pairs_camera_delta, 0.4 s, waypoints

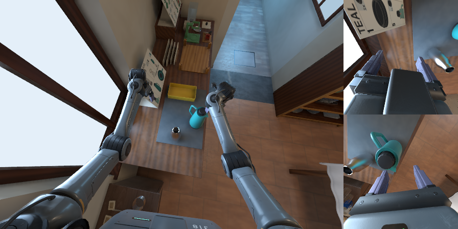R 257 -39 794, 0 37 93, 90 -40 16, 68. L -173 -123 840, 0 36 93, 87 45 -18, 94. Base. Camera 1893, 0 -36 -93

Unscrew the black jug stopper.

R: position x=+1 y=+0 z=+0 | L: position x=+1 y=+0 z=+0 | base forward=-7 left=+52 turn_left=+0.7
